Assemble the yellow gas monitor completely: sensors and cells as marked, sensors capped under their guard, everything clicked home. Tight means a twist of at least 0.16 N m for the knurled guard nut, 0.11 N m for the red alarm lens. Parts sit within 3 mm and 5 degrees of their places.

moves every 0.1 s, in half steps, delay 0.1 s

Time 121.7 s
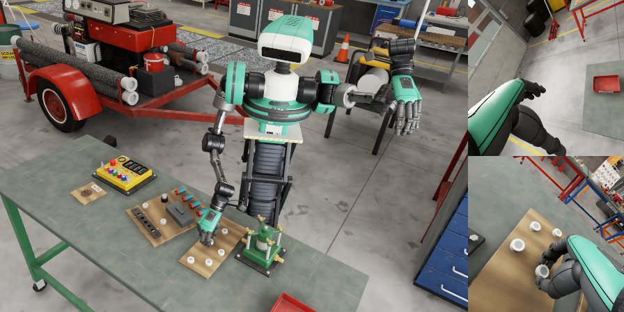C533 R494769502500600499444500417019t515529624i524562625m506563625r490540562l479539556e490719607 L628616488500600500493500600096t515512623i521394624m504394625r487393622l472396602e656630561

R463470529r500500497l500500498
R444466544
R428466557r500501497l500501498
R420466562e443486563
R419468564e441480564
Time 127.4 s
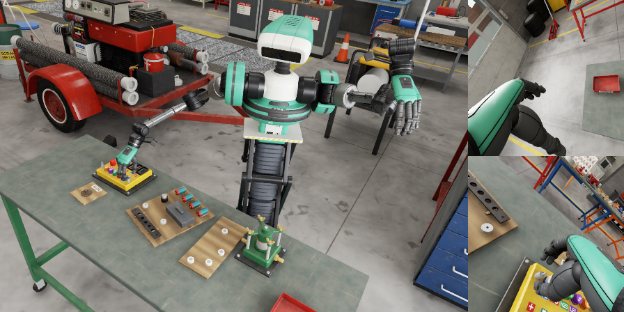C533 R400753578500600499445499417038t515520624i524573625m507573625r490540565l479539558e463693666 L628616488500600500493500600096t515512623i521394624m504394625r487393622l472396602e656630561

R591500446l500500502e520516503
R591502446
R591502446
R592502448
R592502448
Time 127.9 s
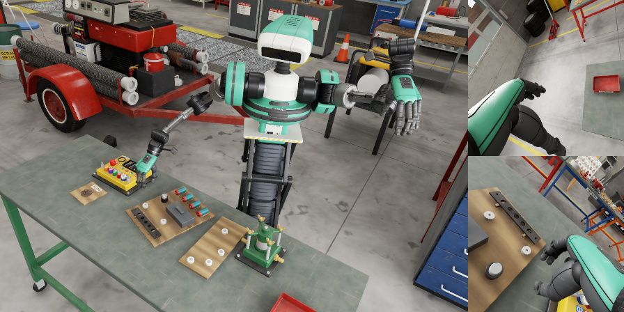C533 R422753566500600499445499417038t515520624i524573625m507573625r490541566l478539560e468697665 L628616488500600500493500600096t515512623i521394624m504394625r487393622l472396602e656629561

R592504448
R592506448
R592506448
R591506446
R592506448
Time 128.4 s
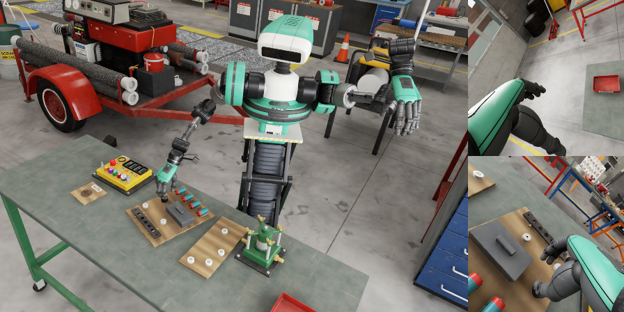C533 R447754552500600499445499417038t515520624i524573625m507573625r490541566l478539560e474706658 L628616488500600500493500600096t515512623i521394624m504394625r487393622l472396602e656629561

R592506448
R592508448e524530453
R592508448e525530450
R591510449
R591512449
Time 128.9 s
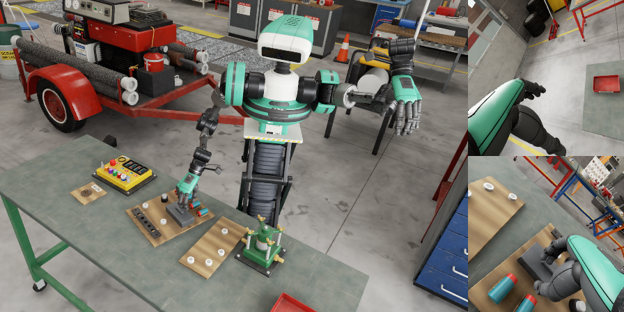C533 R474757537500600500444499417038t515520624i524573625m507573625r490541566l478539560e483717643 L628616488500600500493500600096t515512623i521394624m504394625r487393622l472396602e656630561

R592512448
R592512448
R591514449e540516444
R589516450e518508440
R579520457e505502445
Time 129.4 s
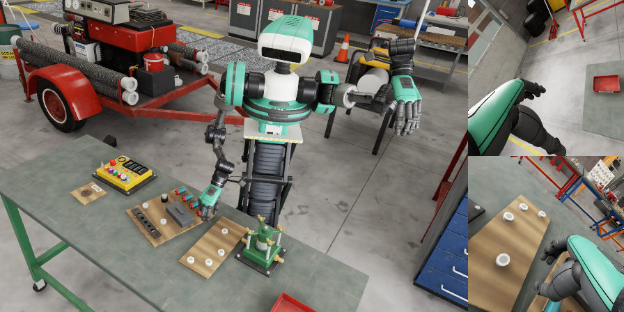C533 R498760523500600500444500417038t515520624i524573625m507573625r490541566l478539560e493722628 L628616488500600500493500600096t515512623i521394624m504394625r487393622l472396602e656630561

R565522465e498498451
R544522476e500498466
R524518485
R511512494
hold
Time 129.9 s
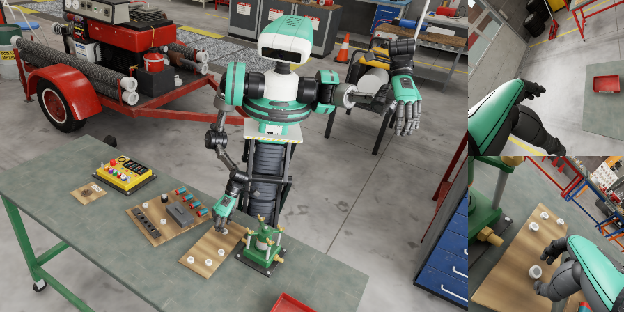C533 R509766518500600500444500417038t515520624i524573625m507573625r490541566l478539560e494722620 L628616488500600500493500600096t515512623i521394624m504394625r487393622l472396602e656630561

hold
R500498500
R500500500
R500506500
R502512499
R502516499
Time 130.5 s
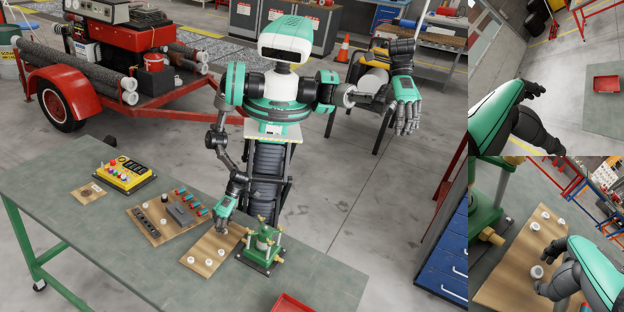C533 R509767518500600500444500417038t515520624i524573625m507573625r490541566l478539560e494722620 L628616488500600500493500600096t515512623i521394624m504394625r487393622l472396602e656630561

R500518500t500503500i500497500m500497500
R498516501t500509500i500492500m500491500
R500512500t500507500i500494500m500494500
R500508500t500505499i500498500m500498499r500500499l500500499
Rt500501500i500498500m500498500r500499500l501500500
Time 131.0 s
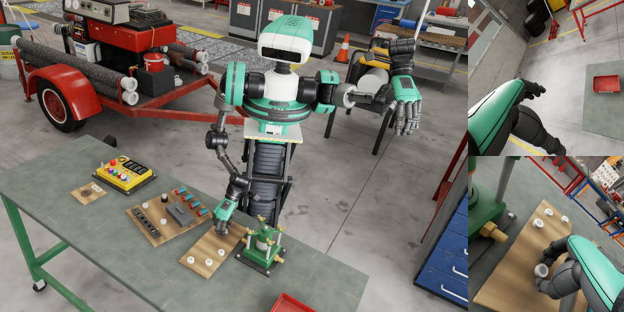C533 R509770517500600500444500417026t515526624i524567625m507567626r490541566l478539560e495722620 L628616488500600500493500600096t515512623i521394624m504394625r487393622l472396602e656630561

Rt500504500i500495500m500495500
Rt500503500i500495500m500496500r500500501
Rt500505500i500495500m500496500
Rt501504499i500499499m500499499
Rt501509498i499497499m500496499r500500498l500500498
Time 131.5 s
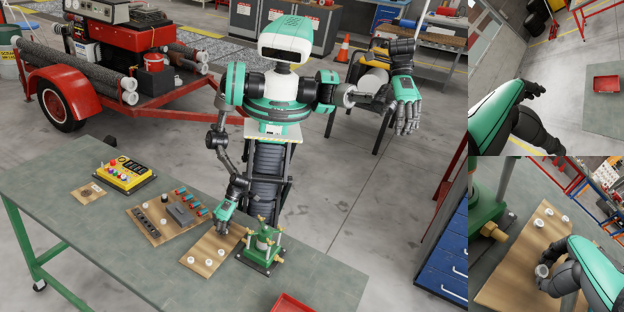C533 R509770517500600499444499417022t515527625i524563626m507564625r490540566l479539560e495722620 L628616488500600500493500600096t515512623i521394624m504394625r487393622l472396602e656630561

Rt501513496i499495498m499494497r500500497
Rt501514496l501500497
Ri499494499m499494498r500500497l501500497
Rm500494498r500500497
Rl500500498
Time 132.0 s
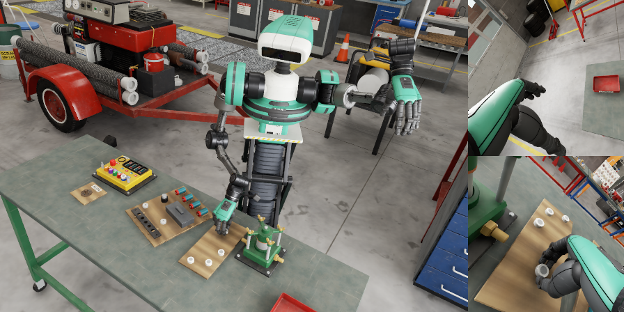C533 R509771517500600499444500417019t515529624i524563625m506563625r490540563l479539556e495722620 L628616488500600500493500600096t515512623i521394624m504394625r487393622l472396602e656630561

Ri499494498r500500497l500500498
R498500501
R496488502r500501497l500501498
R491476505
R476466515
